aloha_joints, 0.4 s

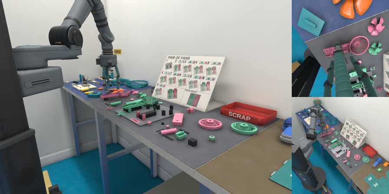R joints 24 -31 37 116 -9 31 -83, 541 -27 75, 0 -1 -100, 99 -14 0, 73. Torso joints 777. Base. Camera -409 -689 319, 88 40 -26, 40 -91 -3
[0.425, -0.539, 0.648, 2.022, -0.156, 0.547, -1.442, 0.57, 0.777, 0.000, 0.000, 0.000]

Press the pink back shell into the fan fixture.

[0.428, -0.539, 0.647, 2.023, -0.150, 0.544, -1.448, 0.57, 0.777, -0.001, -0.002, 0.000]
